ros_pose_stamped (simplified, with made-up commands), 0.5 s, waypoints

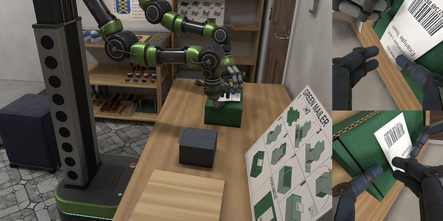R 664 -220 906, 31 68 -66, 25 61 75, 14, tips 0 -16 145, 12 15 147, -12 15 147. L 710 -143 923, 37 -67 -65, -29 58 -76, 26, tips 0 22 146, 12 -21 147, -12 -21 146. Base. Camera 632 -1300 1378, -16 88 -44, 98 18 -1
right_pose: {position: {x: 0.6641, y: -0.2204, z: 0.9064}, orientation: {x: 0.180, y: 0.893, z: 0.402, w: 0.094}}
right_gripper: {position: 0.0137}
right_thumb: {thumb_x: 0.0000, thumb_y: -0.0160, thumb_z: 0.1455}
right_index: {index_x: 0.0115, index_y: 0.0149, index_z: 0.1465}
right_middle: {middle_x: -0.0115, middle_y: 0.0147, middle_z: 0.1471}
left_pose: {position: {x: 0.7101, y: -0.1428, z: 0.9229}, orientation: {x: -0.216, y: 0.881, z: -0.407, w: 0.107}}
left_gripper: {position: 0.0257}
left_thumb: {thumb_x: 0.0000, thumb_y: 0.0216, thumb_z: 0.1457}
left_index: {index_x: 0.0115, index_y: -0.0214, index_z: 0.1465}
left_middle: {middle_x: -0.0115, middle_y: -0.0209, middle_z: 0.1464}
base: {forward: 0.0000, left: 0.0000, turn_left: 0.000}

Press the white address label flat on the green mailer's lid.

right_pose: {position: {x: 0.6614, y: -0.2186, z: 0.8949}, orientation: {x: 0.182, y: 0.890, z: 0.409, w: 0.089}}
right_gripper: {position: 0.0339}
right_thumb: {thumb_x: 0.0000, thumb_y: -0.0361, thumb_z: 0.1494}
right_index: {index_x: 0.0115, index_y: 0.0150, index_z: 0.1465}
right_middle: {middle_x: -0.0115, middle_y: 0.0146, middle_z: 0.1471}
left_pose: {position: {x: 0.7116, y: -0.1408, z: 0.9095}, orientation: {x: -0.217, y: 0.881, z: -0.407, w: 0.107}}
left_gripper: {position: 0.0266}
left_thumb: {thumb_x: 0.0000, thumb_y: 0.0224, thumb_z: 0.1458}
left_index: {index_x: 0.0115, index_y: -0.0216, index_z: 0.1465}
left_middle: {middle_x: -0.0115, middle_y: -0.0210, middle_z: 0.1463}
